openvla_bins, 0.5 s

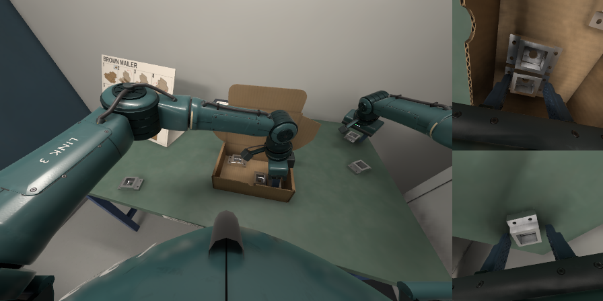R 556 -68 659, 38 41 83, -57 -60 56, 58. L 158 93 492, 16 71 69, 18 -71 69, 54. Base. Head 0 46. Camera 447, 0 -70 -72

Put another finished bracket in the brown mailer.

128 129 129 128 128 128 10 105 83 77 129 84 83 135 128 128 128 128 128
